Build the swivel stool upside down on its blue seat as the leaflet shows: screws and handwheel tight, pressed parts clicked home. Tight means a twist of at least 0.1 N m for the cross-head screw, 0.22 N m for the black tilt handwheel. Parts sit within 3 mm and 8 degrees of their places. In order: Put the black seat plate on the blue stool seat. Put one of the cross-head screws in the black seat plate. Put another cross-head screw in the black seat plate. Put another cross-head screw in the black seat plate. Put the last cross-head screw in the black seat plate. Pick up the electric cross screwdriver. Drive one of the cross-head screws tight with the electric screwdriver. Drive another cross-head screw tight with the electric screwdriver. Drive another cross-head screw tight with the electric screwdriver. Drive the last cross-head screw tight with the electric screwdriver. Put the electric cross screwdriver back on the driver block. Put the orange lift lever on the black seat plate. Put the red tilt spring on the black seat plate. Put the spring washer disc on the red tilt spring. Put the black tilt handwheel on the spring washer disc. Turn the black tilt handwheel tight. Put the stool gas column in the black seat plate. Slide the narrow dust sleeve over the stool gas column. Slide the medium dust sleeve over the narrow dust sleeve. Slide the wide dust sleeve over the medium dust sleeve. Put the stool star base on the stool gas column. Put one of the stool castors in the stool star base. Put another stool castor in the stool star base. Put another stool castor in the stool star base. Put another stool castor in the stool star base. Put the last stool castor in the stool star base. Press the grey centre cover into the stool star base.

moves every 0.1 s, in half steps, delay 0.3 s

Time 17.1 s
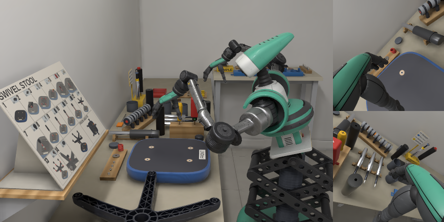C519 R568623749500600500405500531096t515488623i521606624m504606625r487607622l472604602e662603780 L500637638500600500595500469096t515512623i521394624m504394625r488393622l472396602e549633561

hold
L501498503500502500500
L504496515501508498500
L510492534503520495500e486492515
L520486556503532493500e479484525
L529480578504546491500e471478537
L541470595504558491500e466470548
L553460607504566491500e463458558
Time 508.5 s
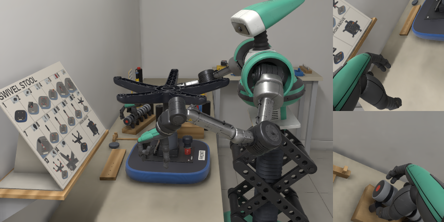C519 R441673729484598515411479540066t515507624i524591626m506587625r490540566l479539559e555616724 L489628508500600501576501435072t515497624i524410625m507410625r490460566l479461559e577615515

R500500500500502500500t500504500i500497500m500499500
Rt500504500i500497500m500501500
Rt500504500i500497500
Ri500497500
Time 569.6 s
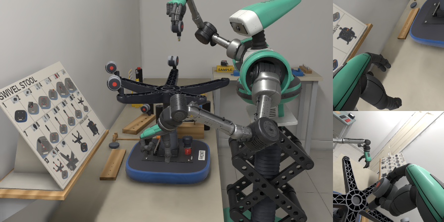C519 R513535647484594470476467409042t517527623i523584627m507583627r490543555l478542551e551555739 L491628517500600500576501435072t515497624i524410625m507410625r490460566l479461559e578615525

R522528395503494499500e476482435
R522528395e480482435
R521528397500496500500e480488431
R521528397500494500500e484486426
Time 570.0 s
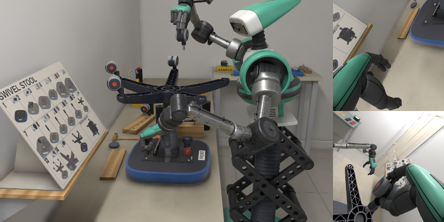C519 R517542624486594470480468407042t517527624i523584627m507583627r490543555l478542551e546552727 L491628517500600500576501435072t515497624i524410625m507410625r490460566l479461559e577615525

R519528396500494500500e488488423
R520528394500494500500t501535486m499468487e491490416
R522528395500494500500e495494413
R521530397502494501500e506486414
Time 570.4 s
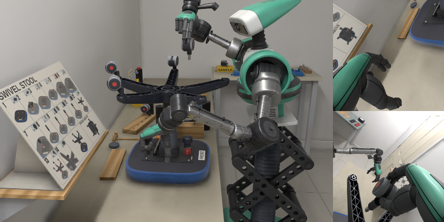C519 R522548601488595471483470406042t517527624i523584627m507583627r490543555l478542551e542548712 L491628517500600500576501435072t515497624i524410625m507410625r490460566l479461559e578615525

R521528397500494500500e520472416
R520528403500494500500e530466419
R514532425e528472438
R509536449499498502500e522480464
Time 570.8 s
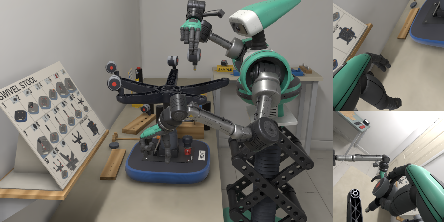C519 R526555579490596472488471405042t516526624i523584627m507583626r490543555l478542551e541546693 L490628517500600500576501435072t515497624i524410625m507410625r490460566l479461559e577615525

R503536475e514484485
R500532496e509486500
R499518502e506490505
hold
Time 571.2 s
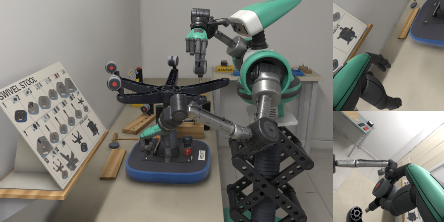C519 R530563562491596473491472404042t516526624i523584627m507583626r490543555l478542551e547540680 L491628517499600501576501435072t515497624i524410625m507410625r490460566l479461559e577615525

hold
hold
R502504505496500500500
R502510510491500500500
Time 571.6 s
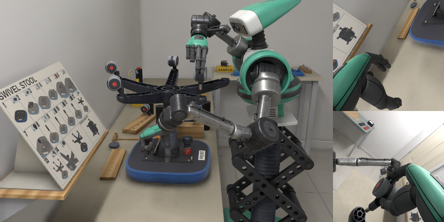C519 R530568561491596473491472405042t516526624i523584627m507583626r490543555l478542551e548538680 L491628517500600501576501435072t515497624i524410625m507410625r490460566l479461559e577615525

R502510514489500499500
R503510512489500499500
R504510511489500499500
R505510509491500500500
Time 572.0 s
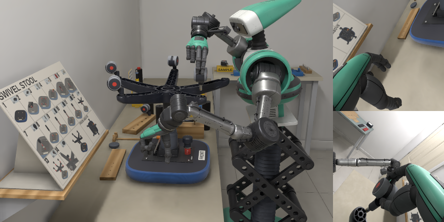C519 R530569561491595470491469405042t516526624i523584627m507583626r490543555l478542551e547538682 L491628517499600501576501435072t515497624i524410625m507410625r490460566l479461559e577615525

hold
hold
R500498500
hold
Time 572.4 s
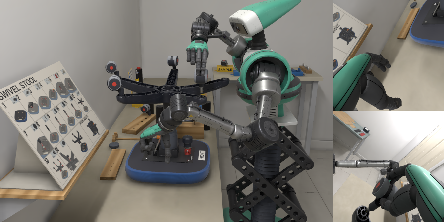C519 R531571563491592462491462408042t516526624i523584627m507583626r490543555l478542551e546539687 L491628517500600501576501435072t515497624i524410625m507410625r490460566l479461559e577615525

hold
R500504500498500499500
R500508500
R500510500
R500508500t504536485
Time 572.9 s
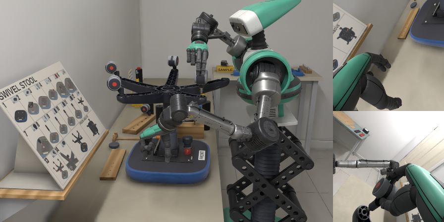C519 R531571564491592462491461408042t516526624i523584627m507583626r490543555l478542551e546539688 L491628517500600501576501435072t515497624i524410625m507410625r490460566l479461559e577615525

R500510500
R502510501
R502510501
R500508500
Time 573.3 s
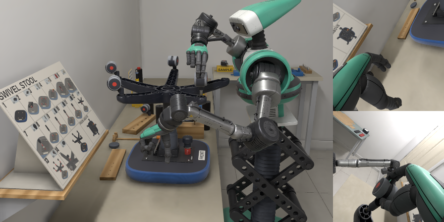C519 R531574563491592461490461409042t516526624i523584627m507583626r490543555l478542551e546539688 L491628517500600501576501435072t515497624i524410625m507410625r490460566l479461559e577615525

R500508500
R500510500
R502510501
R502508501
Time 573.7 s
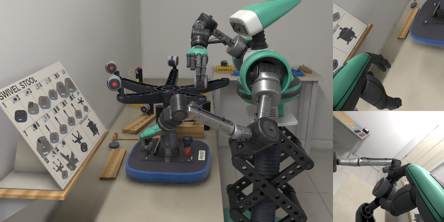C519 R531576563492592461490461409042t517526624i523584627m507582626r490543555l478542551e545540688 L491628517500600501576501435072t515497624i524410625m507410625r490460566l479461559e577615525

R500508500
R500508500e492512503
R502506501
hold
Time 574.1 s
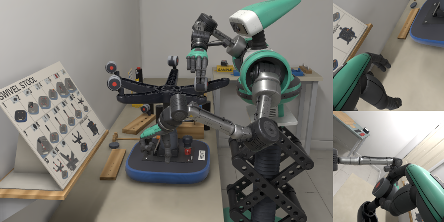C519 R531578563491592461490461409042t517526624i523584627m507582626r490543555l478542551e545540688 L491628517500600501576501435072t515497624i524410625m507410625r490460566l479461559e577615525

hold
R500502500
Rt503538483i499489499m498467485
R501506503t504540481i499487499m498466484
R501512503t504541481e496508505
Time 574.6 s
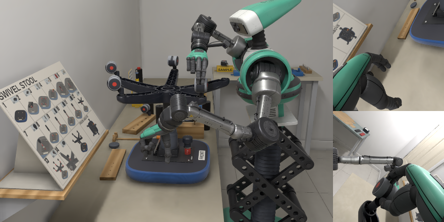C519 R531579563491592461490461409042t517526624i523584627m507583626r490543555l478542551e544541688 L491628517500600501576501435072t515497624i524410625m507410625r490460566l479461559e578615525

R501516503i500486499m501465485e491514505
R501518503500500500500t503539482i501484499e491514505
R503522504
R503526504
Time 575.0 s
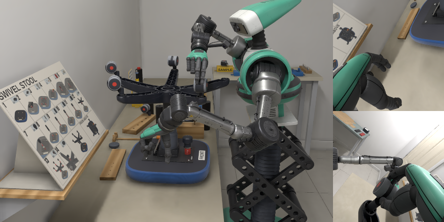C519 R531579564491592461490460409041t517528623i522585627m504583626r490543555l478542551e544542688 L491628517500600501576501435072t515497624i524410625m507410625r490460566l479461559e577615525

R500528504t503536483
R499532506t505537481i498482499m498465489
R499536506e490518502
R499538506e489520499
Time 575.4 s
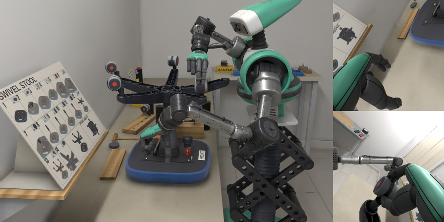C519 R531580564491591460490459409041t516530622i524587627m507586626r490543555l478542551e543543689 L491628517499600501576501435072t515497624i524410625m507410625r490460566l479461559e578615525

R499540506t505533483e491518500
R497542505e492516498
R497546505e492516498
Re492516494
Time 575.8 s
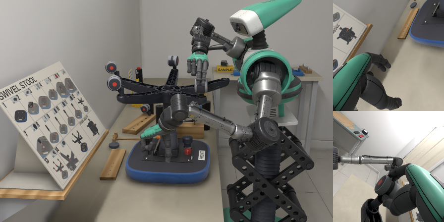C519 R531581564491590458491457410041t515535621i523591626m506590626r490543555l478542551e542545690 L491628517499600501576501435072t515497624i524410625m507410625r490460566l479461559e578615525

R496500498500500500500t505529486e500500500
hold
hold
Rt505533483i499481500m499463490
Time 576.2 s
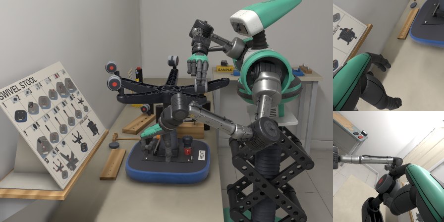C519 R531582565490590457491456411041t515538619i523595626m506593625r490543555l478542551e540548691 L491628517499600500576501435072t515497624i524410625m507410625r490460566l479461559e578615525

Rt505535481
hold
Rt505534482i499482499m499467491
R496508503t502517494i499491501m500482498
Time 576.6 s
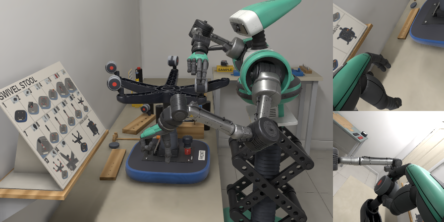C519 R531581565490589456492456411041t515534621i523590627m506589626r490543555l478542551e541547691 L491628517499600501576501435072t515497624i524410625m507410625r490460566l479461559e577615525

R497504505t500499500i500500501m500499500
R497492510i500501500m500501500
R501474516t500498500i500501500m500501500
R501452529t500498500i500501500m500501500
R501436545500502500500t500495501i500503501m500502500
R485444564501508498500t500481502i500510498m500508499r500499502l500500503e513480557
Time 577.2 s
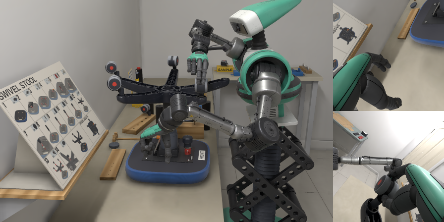C519 R531580565491590457492456411044t515533622i524593627m506592627r490543555l478542551e541547692 L491628517499600501576501435072t515497624i524410625m507410625r490460566l479461559e577615525

R464466580502518496500t500469503i500510498m500513499r500498506l501498505
R451482592502522496500t500468502i500508498m500512499r500498505l500499503
R445490596502524496500t500478501i500504499r500498507l501498505
R444492598504524497500t500489499e524494574
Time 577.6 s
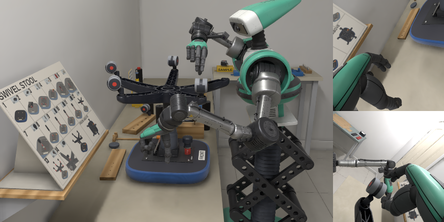C519 R530569574489590457489456411053t515527622i524597627m506594627r490543556l478542552e542544700 L491628517499600501576501435072t515497624i524410625m507410625r490460566l479461559e577615525

R445492596504522497500i500501500m500499500r500499504e527496568
R448490595504522495500m500497500l500500502
R448490595504524495500t500499500m500496500r500500501
R446490594504524497500m500495500
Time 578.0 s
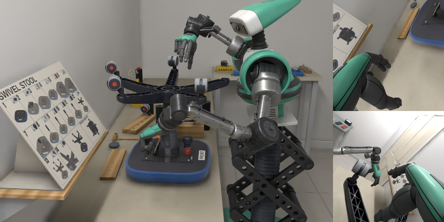C519 R519566595484590460472458414096t515495625i524605625m506606626r490540564l479539558e547542717 L490628517500600501576501435072t515497624i524410625m507410625r490460566l479461559e577615525

R445492596504524497500
R445492596504524497500i500501500e530506548
R445490596504524497500i500499500e529504541
R446490594504522497500i500498501e527508537
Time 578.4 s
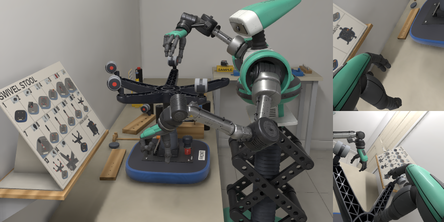C519 R507564615480592465457460419095t515493624i524604625m506602626r490540565l478539559e552544731 L491628517499600501576501435072t515497624i524410625m507410625r490460566l479461559e577615525

R446490594504522497500i500496501e524510534
R445492596504524497500e523510531
R445492596504524497500i500498500e521508526
R450496596504524497500e520508523
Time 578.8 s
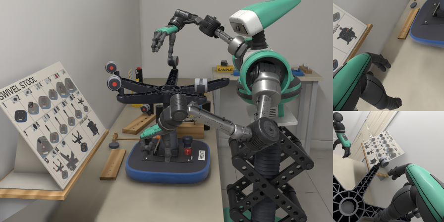C519 R495562636477593471443463427093t515493624i524603625m506600626r490540566l478539559e558546740 L491628517499600501576501435072t515497624i524410625m507410625r490460566l479461559e577615525

R452502597504526497500e522508524
R455512598504526497500
R460522598502526496500
R464532598502526496500
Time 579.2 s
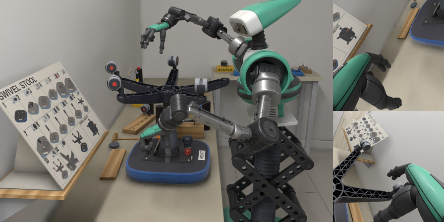C519 R483561656474594477430465438092t515493624i523600626m506600626r490540566l478539559e563548746 L491628517500600501576501435072t515497624i524410625m507410625r490460566l479461559e577615525

R469540598504524497500
R475548594504524497500e525518526
R481556591504524497500e526516524
R488564585504522497500
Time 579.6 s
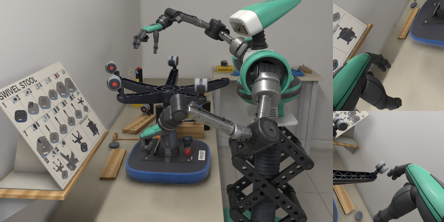C519 R474565678473595483418468452092t515493624i524600625m506600626r490540566l478539559e567552752 L491628517499600501576501435072t515497624i524410625m507410625r490460566l479461559e577615525

R493570583504520497500
R495574580503520499500
R498578579503520499500
R499578577504520497500
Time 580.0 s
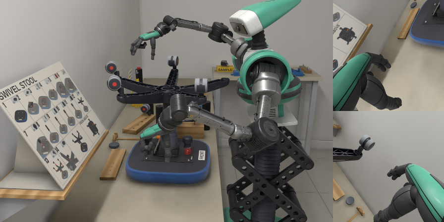C519 R469577697473596490411471466092t515493624i524600625m506600626r490540566l478539559e572556757 L491628517499600501576501435072t515497624i524410625m507410625r490460566l479461559e577615525

R499578577502520496500e524524516
R499578577502520496500e523518513
R499576577504522497500e521520512
R499578577504522497500
